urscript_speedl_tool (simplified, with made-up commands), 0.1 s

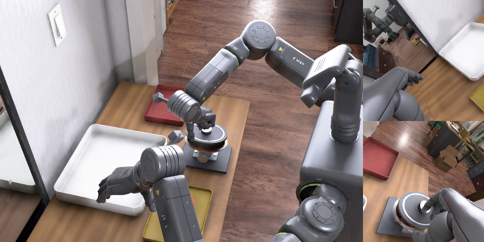R 37 986 999, 0 100 0, 53 0 85, 24, tips 15 19 124, 16 73 125, 6 44 74, -10 40 66, -22 39 60. L -134 840 622, 0 100 0, 91 0 -42, 96, tips 15 12 123, 21 -106 124, 4 -106 125, -13 -107 122, -28 -104 102. Base. Camera 1153, -1 68 73, 100 1 0

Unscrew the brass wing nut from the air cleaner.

right: speedl(in_tool([-0.069, 0.019, -0.008, 0.00, 0.00, 0.00]), a=5)
right: rq_move(192)
right: set_thumb([0.000, 0.000, 0.000])
right: set_index([0.000, 0.000, 0.000])
right: set_middle([0.000, 0.000, 0.000])
right: set_ring([0.000, 0.000, 0.000])
right: set_little([0.000, 0.000, 0.000])
left: speedl(in_tool([-0.001, 0.003, -0.001, 0.00, 0.00, 0.00]), a=5)
left: rq_move(0)
left: set_thumb([0.000, 0.000, 0.000])
left: set_index([0.000, 0.000, 0.000])
left: set_middle([0.000, 0.000, 0.000])
left: set_ring([0.000, 0.000, 0.000])
left: set_little([0.000, 0.000, 0.000])
set_base([0.000, 0.000, 0.00])
